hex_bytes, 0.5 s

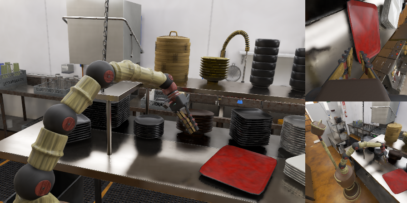R 222 481 1179, 53 77 -34, 53 -62 -58, 22. Camera 643, 1 28 96, 100 -4 0

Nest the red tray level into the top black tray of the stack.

950778BD768C796645D5B
